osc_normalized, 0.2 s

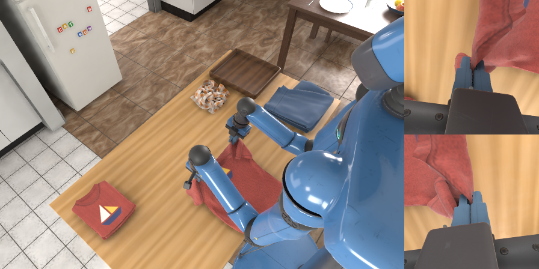R 475 -96 150, 13 10 -99, 99 0 13, 5. L 473 142 151, 14 -10 -98, -99 -2 -14, 6. Base. Camera 74 557 1213, 40 -45 -80, -77 -64 -2

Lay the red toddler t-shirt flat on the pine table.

[0.065, 0.002, -0.034, -0.014, 0.012, 0.000, 1.00, 0.066, -0.001, -0.035, 0.012, 0.033, 0.000, 0.86, 0.000, 0.000, 0.000]
